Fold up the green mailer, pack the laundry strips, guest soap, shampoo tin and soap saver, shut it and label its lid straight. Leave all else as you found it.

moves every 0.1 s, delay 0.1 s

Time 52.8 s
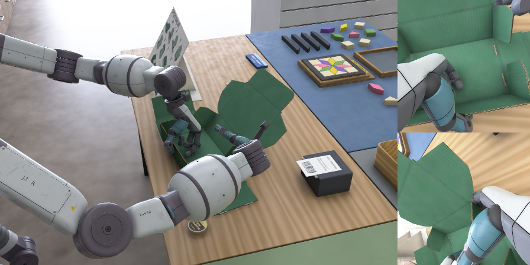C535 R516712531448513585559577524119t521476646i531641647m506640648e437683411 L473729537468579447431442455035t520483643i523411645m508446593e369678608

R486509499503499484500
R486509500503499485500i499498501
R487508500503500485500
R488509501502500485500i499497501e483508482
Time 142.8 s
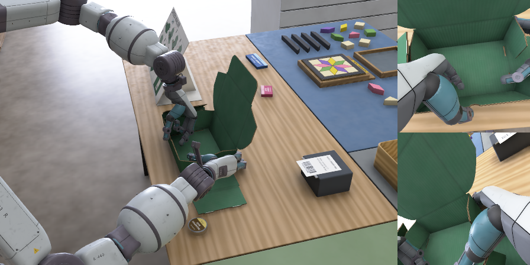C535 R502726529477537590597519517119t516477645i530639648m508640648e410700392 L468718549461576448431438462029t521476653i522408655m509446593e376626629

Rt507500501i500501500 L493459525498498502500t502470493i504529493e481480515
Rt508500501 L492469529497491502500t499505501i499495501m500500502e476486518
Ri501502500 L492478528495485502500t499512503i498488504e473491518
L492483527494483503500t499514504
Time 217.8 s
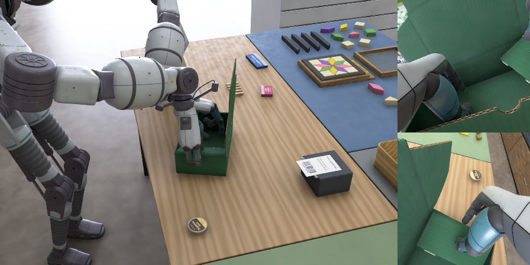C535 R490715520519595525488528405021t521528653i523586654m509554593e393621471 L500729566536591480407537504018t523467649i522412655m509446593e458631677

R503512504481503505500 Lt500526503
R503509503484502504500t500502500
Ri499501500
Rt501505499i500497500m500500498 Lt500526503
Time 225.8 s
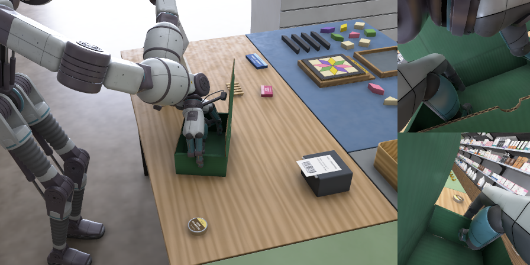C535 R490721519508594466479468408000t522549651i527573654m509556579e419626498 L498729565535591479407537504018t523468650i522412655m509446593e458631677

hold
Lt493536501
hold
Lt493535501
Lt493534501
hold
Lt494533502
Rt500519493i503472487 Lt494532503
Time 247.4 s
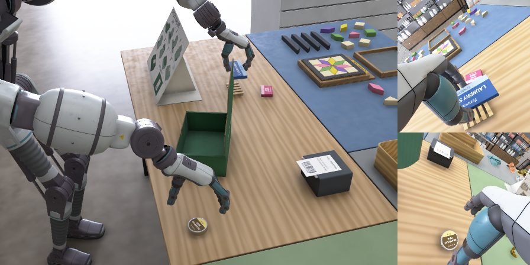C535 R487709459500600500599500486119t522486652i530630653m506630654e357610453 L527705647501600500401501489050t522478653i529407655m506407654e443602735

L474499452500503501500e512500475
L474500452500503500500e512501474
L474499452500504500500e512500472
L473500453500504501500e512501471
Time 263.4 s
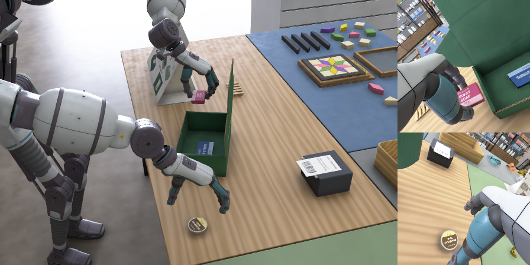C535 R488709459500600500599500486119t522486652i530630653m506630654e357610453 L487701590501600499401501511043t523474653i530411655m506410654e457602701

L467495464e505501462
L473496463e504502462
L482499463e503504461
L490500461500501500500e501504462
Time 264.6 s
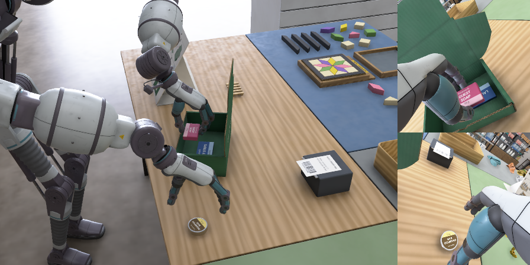C535 R488709459500600500599500486119t522486652i530630653m506630654e357610453 L484705538499600501401499513043t523474653i530411655m506410654e458611651

L514539493e496526488
L510540498e496526493
L505534501e496522496
L502524502e497515498
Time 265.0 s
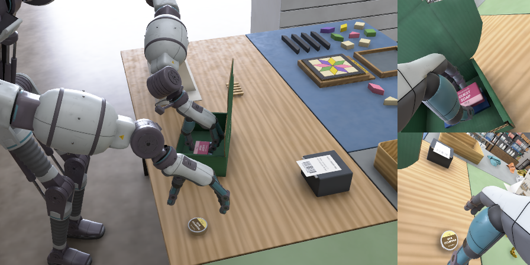C535 R488709459500600500599500486119t522486652i530630653m506630654e357610453 L490720533499600501401499513043t523474653i530411655m506410654e456621644

L501512502t500488498i500509498
L499505501
hold
hold
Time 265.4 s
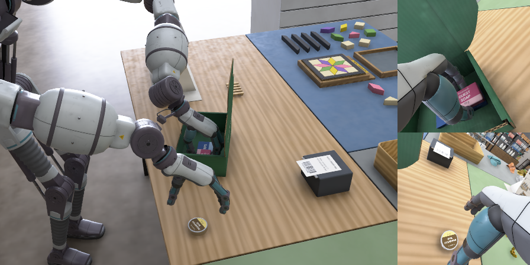C535 R488709459500600500599500486119t522486652i530630653m506630654e357610453 L491726533500600500401500513043t522474653i530411655m506410654e455625643

hold
hold
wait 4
Rt500506501i500494501m500497500 L500502500t500491499i500506499m500503500
Rt500510501i500490501m500494500 Lt500497500i500502500m500501500
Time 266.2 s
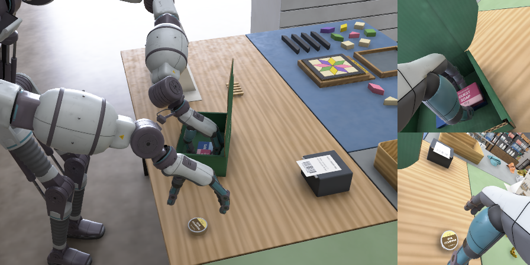C535 R488709459500600500599500486119t522488652i530628654m506629654e357610453 L491727533500600500401500513043t522474653i530411655m506410654e455625643

Rt500512501i500488501m500491500 Lt500501500i500499500m500499500
Rt500511500i500490500m500489500 L500500500
R501500500t500505500i500495500m500489500 L500499500t500501500i500499500m500499500
Rt499505500i500495500m500494500 L500495500i500499500m500499500
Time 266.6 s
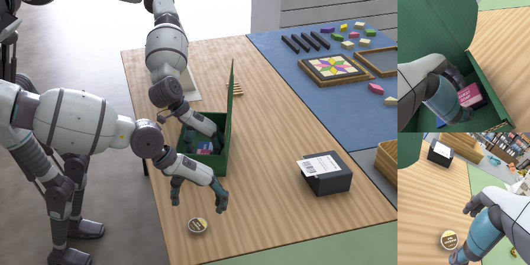C535 R488709459500600500599500486095t522501653i530615655m506619654e357610453 L491727533500600500401500513047t522476653i530410655m506409655e455625643

Rm500495500 L498478500t500503500i500496500m500496500
Rt500506500m500500501 L496461500t500507500i500492500m500493500e505474507
Rt500501500m500499500 L496452501t500509500i500490500m500490500e505468507
Rm500499500 L494455504500501500500t500510500i500489500m500489500e505471511
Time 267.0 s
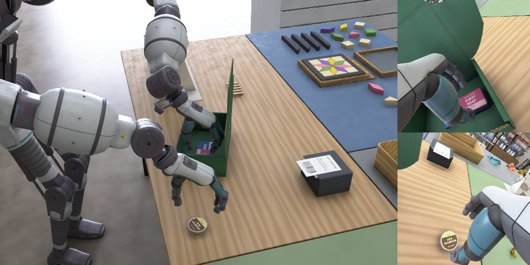C535 R488709459500600500599500486086t521506653i530612655m506614655e357610453 L490715533501600500401501513057t522481653i530404655m506403655e456620645

Rt500498500m500498500 L490469519500506500500t500511500i500489500m500489500e507476527
L487485535500512501500e509481545
L496493547500514501500e509485556
L507496551500515501500e506488560
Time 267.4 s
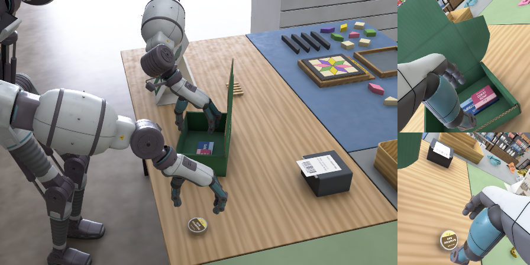C535 R488709459500600500599500486087t521504653i530611655m506612655e357610453 L485703546501600499404501527081t522493654i530392655m506391655e460607663

L513497551500515501500e503489561
L515497551500515501500e499489560
L515499551500515500500e496490560
L515497551499514500500e493489558
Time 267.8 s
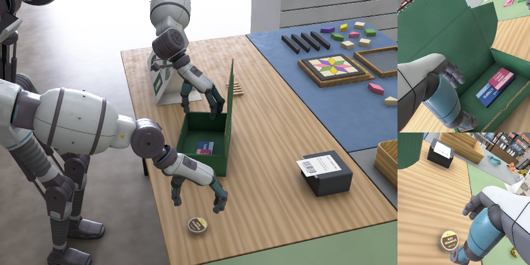C535 R488709459500600500599500486087t521504653i530611655m506612655e357610453 L490702565501600500411501546082t522493654i530391655m506391655e460604682

L514498551499514501500e490489555
L515498552500515501500e488487552
L515497552500515500500e486484547
L514498551499514501500e485483543
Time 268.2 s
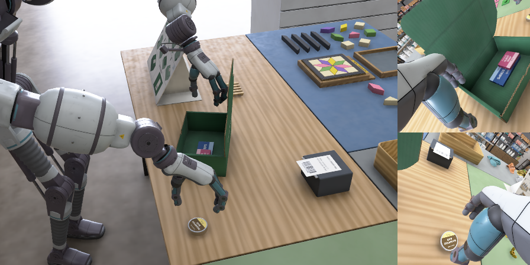C535 R488709459500600500599500486087t521504653i530611655m506612655e357610453 L496701587502600499423502564082t522493654i530391655m506391655e455599706

L515497550499514501500e484482539
L515498550500514501500e484490537
L514498548500514500500e484491533
L513498545500513500500e486489526
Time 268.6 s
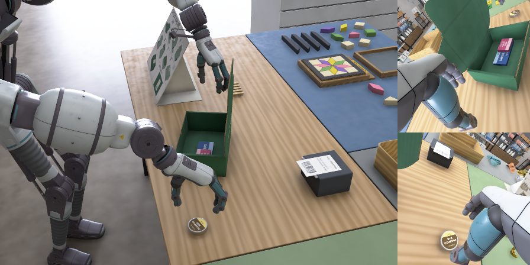C535 R488709459500600500599500486087t521504653i530611655m506612655e357610453 L501700608501600498439502579082t522493654i530391655m506391655e448593723

L513497541500512500500e485502529
L512499540500511501500e483527537
L513498541500511501500e480539540
L513499546500512501500
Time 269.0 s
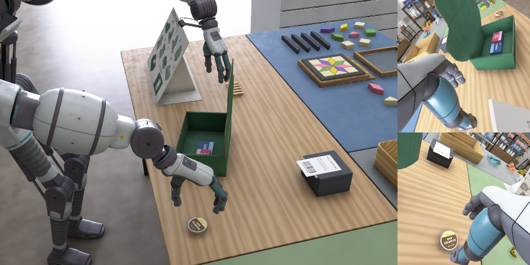C535 R488709459500600500599500486087t521504653i530611655m506612655e357610453 L506699626501600498454502589082t522493654i530391655m506391655e441595737

L514498550500514500500
L514499550500515500500
L515501546500514500500e488519515
L520507536500511500500e497515503
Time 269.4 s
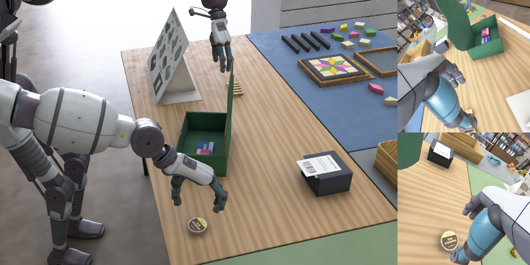C535 R488709459500600500599500486087t521504653i530611655m506612655e357610453 L511698647501600497473503596082t522493654i530391655m506391655e432609750

L525516525500508501500e506516492
L531528511e515519479
L533532501501501500500
L522521497
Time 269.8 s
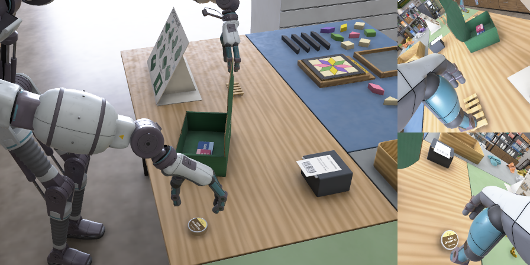C535 R488709459500600500599500486087t521504653i530611655m506612655e357610453 L524708656500600497483503599082t522493654i530391655m506391655e436619745

hold
hold
hold
hold
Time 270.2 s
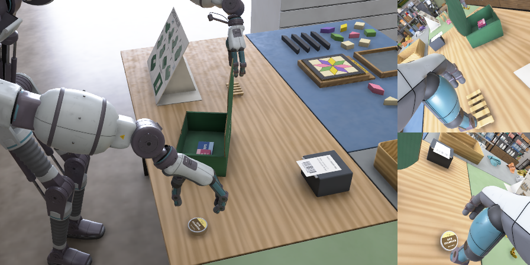C535 R488709459500600500599500486087t521504653i530611655m506612655e357610453 L526709656500600497483503599082t522493654i530391655m506391655e437620743

hold
R501502499 L502501499
hold
R500500500
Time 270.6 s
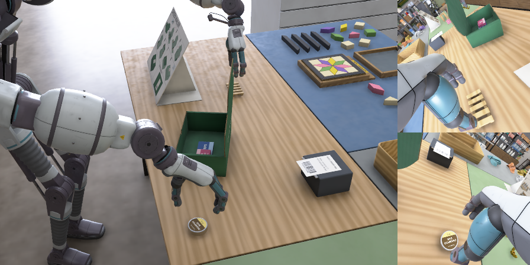C535 R488709459500600500599500486087t521504653i530611655m506612655e357610453 L527710656500600497483503598082t522493654i530391655m506391655e437620743

hold
hold
L500501500
R501513500t500504500i500497500m500497500
R503534500t500505500i500495500m500495500e514509504
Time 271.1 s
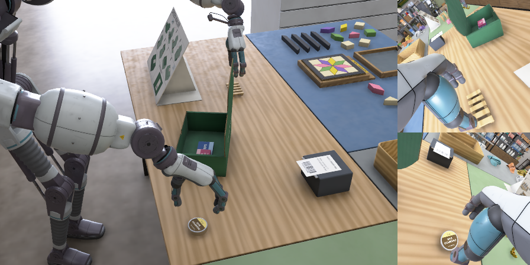C535 R488709459500600500599500486087t521504653i530611655m506612655e357610453 L526710656500600497483503598082t522493654i530391655m506391655e437620743

R504543500t500505500i500495500m500495500e519512506
R503536500t500505500i500495500m500495500e515511505
R502527500t500504500i500496500m500495500
R499526500m500499500
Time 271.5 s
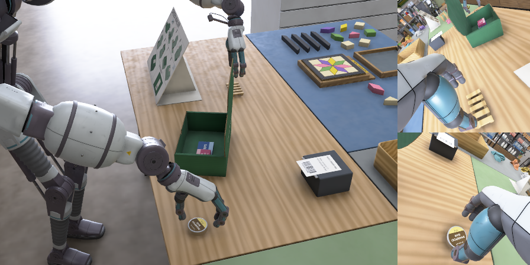C535 R489724459500600500599500486076t522510653i530606655m506607655e364614456 L527710656500600497483503598082t522493654i530391655m506391655e437620743

R499518501t500512500i500492500m500496500
R500508500t500501500i500499500m500499500
hold
hold
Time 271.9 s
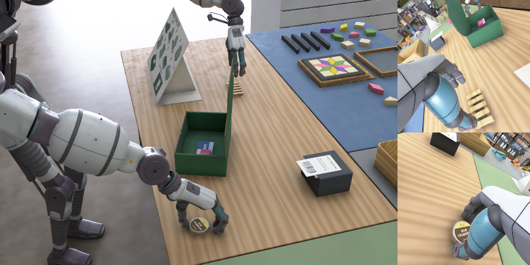C535 R489730459501600500599499486066t521516653i530601655m506603654e366617457 L526709656500600497483503598082t522493654i530391655m506391655e437620743

Rt500497500i500503500
R498504499t500502500i500497500m500497500
R498500499t500504500i500495500m500495500
R499499500
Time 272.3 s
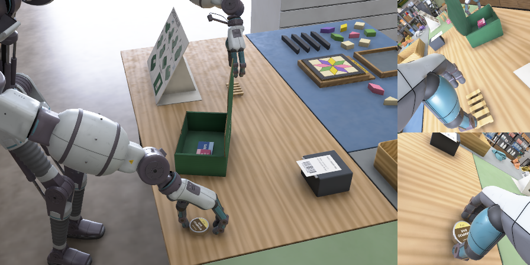C535 R489730459501600500599499486066t521515653i530601654m506602654e365617456 L526710656500600497483503598082t522493654i530391655m506391655e437621743

R500499500t500504500i500495500m500495500
R500499500t500504500i500495500m500495500
Rt500504500i500495500m500495500
R500501500t500504500i500495500m500495500
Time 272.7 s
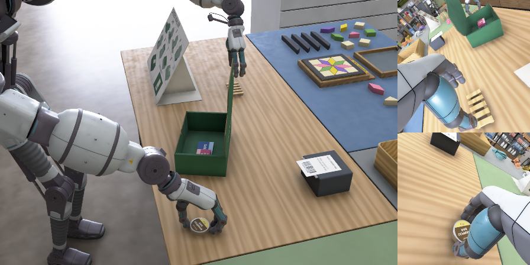C535 R489730459500600500599500486055t522520653i530595655m506596654e365617456 L526710656500600497483503598082t522493654i530391655m506391655e437620743

R500504500t500499500i500501500m500495500
R500505500i500501500m500495500
Rt500502500i500499500m500501500
Rt500509499i500496500m500500499
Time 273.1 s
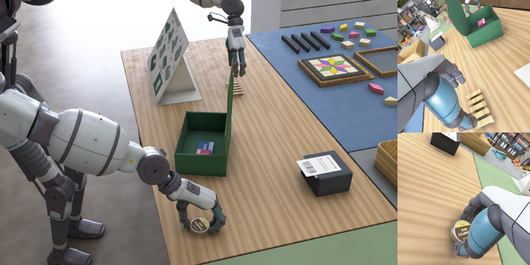C535 R489730459501600500599499486052t521519653i530592654m506591654e366618457 L526710656500600497483503598082t522493654i530391655m506391655e437620743

Rt501514498i500493499m500499499
Rt501515498i500492499m500496499
Ri500491498
Ri500491499
hold
Rm500496499
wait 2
R499491500 Lt500504500i500496500m500496500
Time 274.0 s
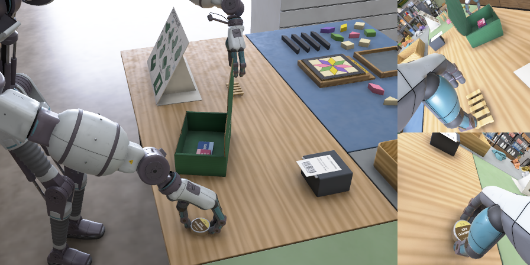C535 R489730459501600500599499486049t521522653i530591654m506591654e366618456 L526710656500600497483503598082t522493654i530391655m506391655e437620743

R499477502e493488497 Lt500507500i500492500m500493500
R503465516e493484497 Lt500510500i500490500m500490500
R505461532e495485498 Lt500511500i500489500m500489500
R504464540e498488499 Lt500511499i500493500m500489499
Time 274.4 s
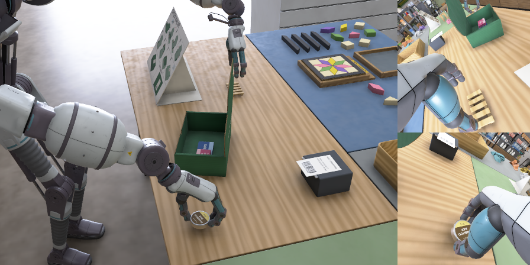C535 R490722462501600500599499486049t521522653i530592655m506591654e363614455 L527709655500600497483503598096t522500654i530384655m506384655e437620743

R503466542e498489499 Lt500510498i500493499m500489499
R500473545e501492500 Li500494499m500493500
R496481546e501495500 Li500494499
R492488548e501497500
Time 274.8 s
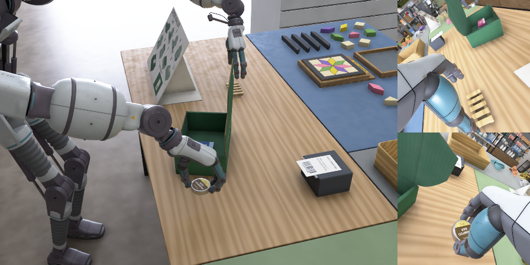C535 R490707480501600500599499486049t521522653i530592655m506591654e362609455 L526710656500600497483503598119t522512652i530373654m506371654e437620743

R489492550e504499501
R488495553e506500502
R488495553e509500503
R487496553e512500504
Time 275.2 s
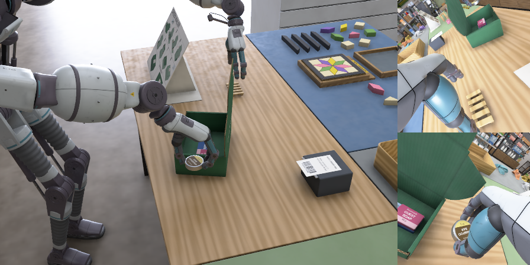C535 R485703502501600500599499486049t521522653i530592655m506591654e363609455 L526710656500600497483503599119t522514652i530371654m506370655e437620743

R486498553e514502505
R486496553e516503506
R487496553e521501508
R488499552e525502510
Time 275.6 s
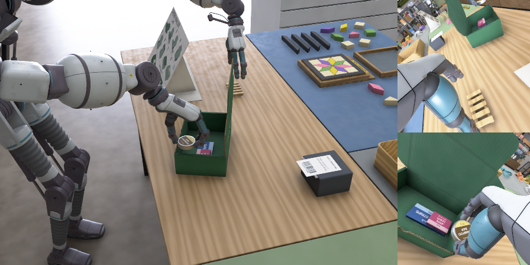C535 R479701525501600500599499486049t521522653i530592655m506591654e369609457 L527709656500600497483503598119t522514652i530371654m506370655e437620743

R492497550e527502512
R500499547e533502516
R508503545e538503520
R521506541e542505525
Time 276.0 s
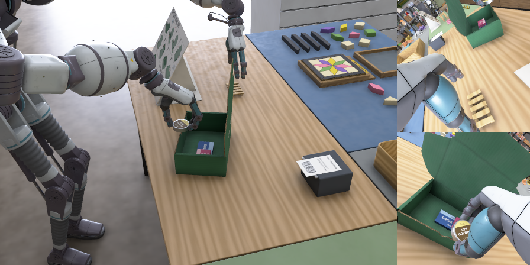C535 R475700546501600500599499486049t521522653i530592655m506591654e381610463 L526710656500600497483503598119t522514652i530371654m506370655e437620743

R531508537e544507529
R536513533e543508530
R537517528e538510529
R527525516e525515522
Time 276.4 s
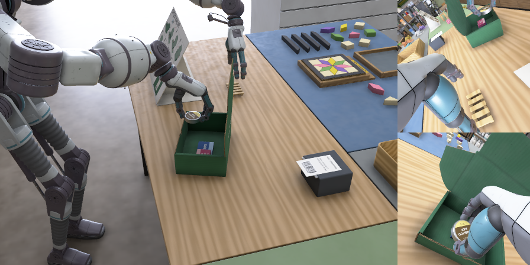C535 R487704563500600500599500486049t521522653i530592655m506591654e399613475 L526710656500600498483502599119t522514652i530371654m506370655e437621743

R514537505e513521514
R507544499e507525509 L499500499
R506543497e505524508
R503535498
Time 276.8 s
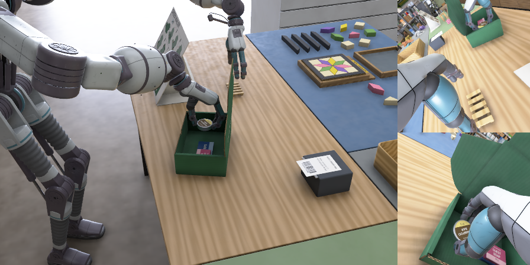C535 R495718568499600500599501486049t521522653i530592655m506591654e407621483 L526710656500600497483503598119t522514652i530371654m506370655e437620743

R501523499
R499512500
R499504499
hold
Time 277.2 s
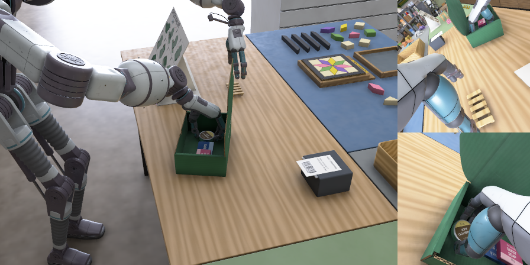C535 R496729567500600500599500486049t521522653i530592655m506591654e408627485 L527710656500600497483503598119t522514652i530371654m506370655e437620743

hold
hold
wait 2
R499500500 L499499500
hold
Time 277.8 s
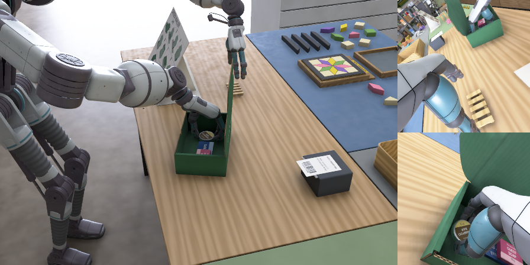C535 R496729567500600500599500486049t521522653i530592655m506591654e408627485 L526710656500600497483503598119t522514652i530371654m506370655e437620743

hold
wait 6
R500501500t502511499i499492499m501497500 L500500501
R500502500t501505500i500497500m500499500
R500501500t500499500i500501500m500501500
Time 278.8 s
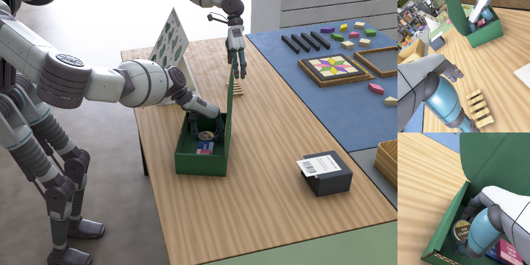C535 R496729567500600500599500486049t522521653i530591655m506591654e408627485 L526709656500600497483503598119t522514652i530371654m506370655e437620743

R500500500 L500501500
R500499500i500501500m500501500
R500494500t500499500i500501500m500501500
R499475500t500498500i500503500m500503500e499484496
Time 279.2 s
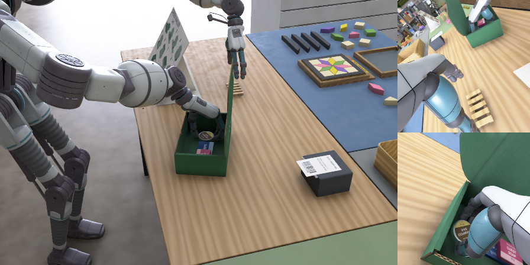C535 R496729567500600500599500486052t521520653i530593655m506592654e408627485 L526710656500600497483503598119t522514652i530371654m506370655e437620743

R497454501t500494500i500507500m500507500e496472492
R496444501t500492500i500510500m500510500e494468491
R495449500t500490500i500511500m500511500e494472492
R497469500t500491500i500510500m500510500
